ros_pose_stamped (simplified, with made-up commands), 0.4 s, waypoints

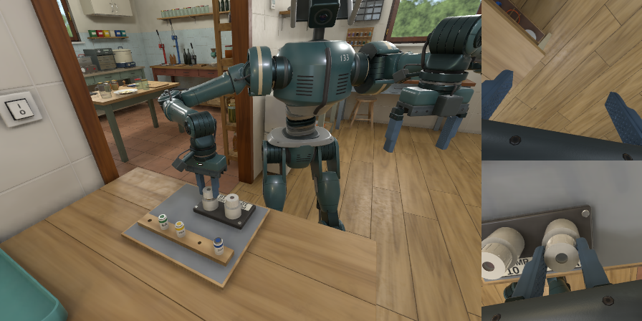R 361 -395 83, 0 0 -100, -45 -89 0, 35. L 472 89 259, 0 0 -100, 0 100 0, 110. Base. Camera 900 -312 478, -88 2 -48, 5 100 -4
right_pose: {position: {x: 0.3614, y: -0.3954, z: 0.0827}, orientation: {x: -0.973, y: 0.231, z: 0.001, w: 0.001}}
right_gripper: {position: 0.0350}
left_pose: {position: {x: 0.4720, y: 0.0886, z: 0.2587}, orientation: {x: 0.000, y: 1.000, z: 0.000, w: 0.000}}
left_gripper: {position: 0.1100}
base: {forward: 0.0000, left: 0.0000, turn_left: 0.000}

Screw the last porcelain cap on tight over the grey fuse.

right_pose: {position: {x: 0.3615, y: -0.3954, z: 0.0804}, orientation: {x: -0.771, y: 0.636, z: 0.002, w: -0.005}}
right_gripper: {position: 0.0000}
left_pose: {position: {x: 0.4724, y: 0.0884, z: 0.2586}, orientation: {x: 0.000, y: 1.000, z: 0.000, w: 0.000}}
